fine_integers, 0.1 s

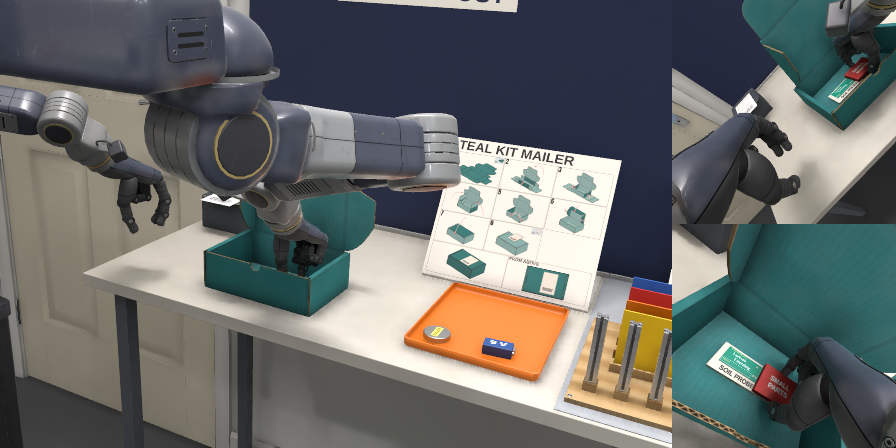R 540 -45 827, 0 0 -100, 100 -2 0, 23, tips 15 20 124, 15 73 125, 6 45 63, -10 43 56, -22 41 50. L 442 202 914, 9 -1 -100, -96 26 -9, 34, tips 15 -22 125, 24 -71 125, 6 -71 125, -10 -40 66, -21 -39 60. Base. Camera -469 -616 1344, 85 41 -33, 45 -89 5
53996,-4497,82719,-22445,-21954,15,2336,1490,2040,12411,1463,7262,12512,639,4490,6291,-994,4336,5551,-2181,4146,5043,44164,20237,91414,-18713,24437,-943,3351,1511,-2249,12454,2357,-7097,12541,642,-7103,12495,-972,-4017,6608,-2147,-3894,5964,0,0,0

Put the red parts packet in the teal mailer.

53999,-4494,82717,-22441,-21950,12,2559,1495,1812,12420,1475,7383,12522,640,4447,6293,-1026,4278,5559,-2122,4097,5084,44174,20241,91408,-18714,24438,-942,3358,1469,-2269,12453,2355,-7117,12544,640,-7122,12501,-975,-4033,6633,-2151,-3901,5958,-2,6,0
